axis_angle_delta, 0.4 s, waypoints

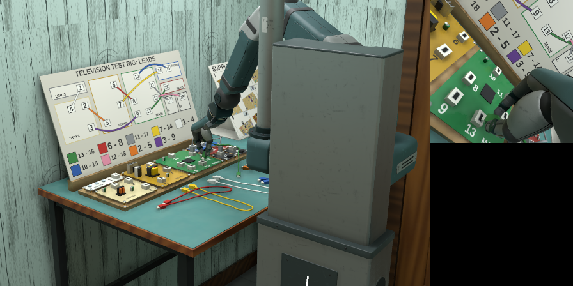R 268 623 66, 18 0 -98, 10 99 2, 2, tips 17 35 125, 16 60 126, 7 45 63. Base. Camera -1169 -539 698, 75 58 -31, 62 -79 0

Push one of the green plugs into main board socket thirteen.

position: 0.1 0.3 -0.7; rotation: -0.84 0.54 -0.04 0.5; gripper: 0.0; thumb: 0.0 0.7 -0.2; index: 0.1 -0.7 -0.2; middle: 0.0 -0.1 0.1
base: 0.0 0.0 0.0
